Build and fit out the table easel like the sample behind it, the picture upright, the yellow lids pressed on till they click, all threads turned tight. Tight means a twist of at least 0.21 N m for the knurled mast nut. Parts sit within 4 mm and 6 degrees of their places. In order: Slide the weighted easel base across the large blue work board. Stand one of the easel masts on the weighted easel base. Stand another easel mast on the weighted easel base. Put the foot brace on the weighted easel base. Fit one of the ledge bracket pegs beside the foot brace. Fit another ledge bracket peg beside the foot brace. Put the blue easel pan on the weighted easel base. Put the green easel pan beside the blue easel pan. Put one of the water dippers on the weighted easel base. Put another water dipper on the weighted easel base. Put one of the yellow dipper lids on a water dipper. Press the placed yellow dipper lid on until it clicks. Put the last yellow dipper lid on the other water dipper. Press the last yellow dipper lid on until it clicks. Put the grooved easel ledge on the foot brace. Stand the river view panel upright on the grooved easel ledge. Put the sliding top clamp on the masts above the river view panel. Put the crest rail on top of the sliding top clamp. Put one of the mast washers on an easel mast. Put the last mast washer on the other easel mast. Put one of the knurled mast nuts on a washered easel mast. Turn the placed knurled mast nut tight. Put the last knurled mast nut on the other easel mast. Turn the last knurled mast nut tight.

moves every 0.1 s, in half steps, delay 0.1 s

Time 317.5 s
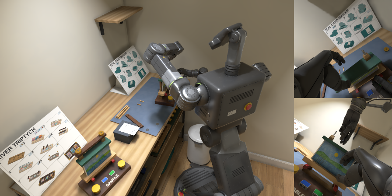C537 R545717601421561504439421506036t515522624i524572625m506573625r490540566l478539560e646718544 L519691591498600502590503456055t515488624i524418625m507418625r490460566l478461560e504624515

R599432491487532477500 L424458399509556507500e383466365
R599428494487534475500 L422464398508558509500e389482349
R598428495486534476500 L424466399508556509500e400504340
R600426499486536476500 L424464397511554509500e408526323
R598428501486536476500 L425462398511552509500
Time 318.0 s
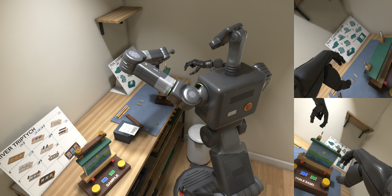C537 R572701600439577518430436533038t515520624i524573625m506574625r490540566l478539560e680704547 L500681567494599513558514420055t515488624i524418625m507418625r490460566l478461560e475617481

R600426502485538473500 L430464404511548509500e442578327
R602426503484538472500 L437468415509542507500e463588346
R600426505484538472500 L449474432508534506500
R598430505485536473500 L463478450505526504500
R589436506487534475500 L478488473503514502500
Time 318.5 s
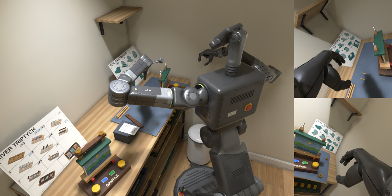C537 R597684601465590524434458562038t515520624i524573625m506574625r490540566l478539560e694688547 L484673546494597525524526406055t515488624i524418625m507418625r490460566l478461560e462634441

R578444505489530479500 L490494490
R562454505491524483500
R548464504493518487500
R528480504495510491500
R510492500
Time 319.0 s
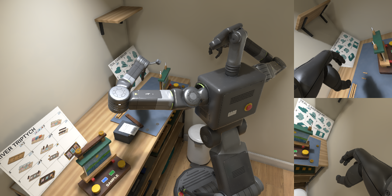C537 R615672602484596522444473578038t515520624i524573625m506574625r490540566l478539560e698675550 L482672544495596526520527406055t515488624i524418625m507418625r490460566l478461560e462638434

hold
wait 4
L500500500
R499500502
hold
hold
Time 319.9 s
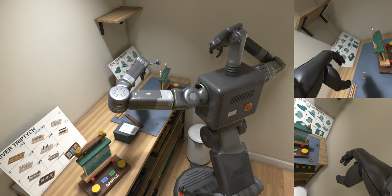C537 R615672602485597521444474578038t515520624i524573625m506574625r490540566l478539560e698675551 L482672544495596526520527406055t515488624i524418625m507418625r490460566l478461560e462638435

hold
R501498498
B501501506
B501503516
B502506530
B503508542
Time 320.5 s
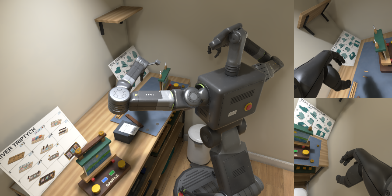C537 R610672603484597521441474577038t515520624i524573625m506574625r490540566l478539560e696675553 L479672541494596526523526406055t515488624i524418625m507418625r490460566l478461560e462638432

L496500499 B505510552
B505511561
B506513569
B506514574
B506515578
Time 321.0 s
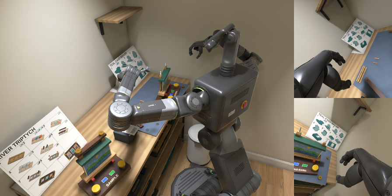C537 R574672603480597517426474562038t515520624i524573625m506574625r490540566l478539560e671675571 L460672514488596524543527414055t515488624i524418625m507418625r490460566l478461560e466638406

B505515577
B506515577
B506513572
B505512567
B504511558
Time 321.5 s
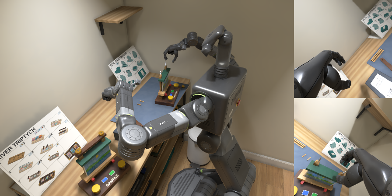C537 R529672591477597511412474539038t515520624i524573625m506574625r490540566l478539560e630675588 L444672474482596520565527429055t515488624i523418625m507418625r490460566l478461560e480638372

B504510549
B503507537
B502504525
B501502512
hold
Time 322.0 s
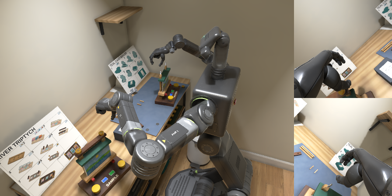C537 R507672580475597508407474526038t515520624i524573625m506574625r490540566l478539560e605675592 L440672451480596517575527439055t515488624i523418625m507418625r490460566l478461560e493638354

hold
hold
hold
hold
E496500
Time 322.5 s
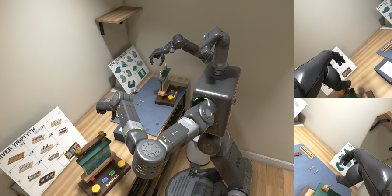C537 R508672580475597507407474526038t515520624i524573625m506574625r490540566l478539560e605675592 L441672452480596517575527439055t515488624i523418625m507418625r490460566l478461560e494638354

E478499
E447499
E412498
E384498
E370497
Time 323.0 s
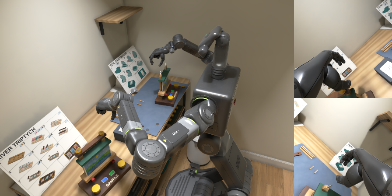C537 R508672580475597507407474526038t515520624i524573625m506574625r490540566l478539560e605675592 L441672452480596517575527439055t515488624i524418625m507418625r490460566l478461560e494638354

E371497
E388498
E419498
hold
hold
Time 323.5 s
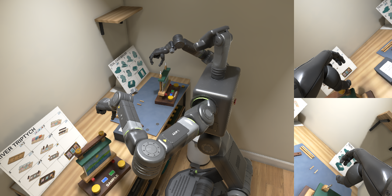C537 R508672580475597507407474526038t515520624i524573625m506574625r490540566l478539560e605675592 L441672452480596517575527439055t515488624i523418625m507418625r490460566l478461560e494638354

hold
hold
hold
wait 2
R487518482501492498500
R471540465500482496500
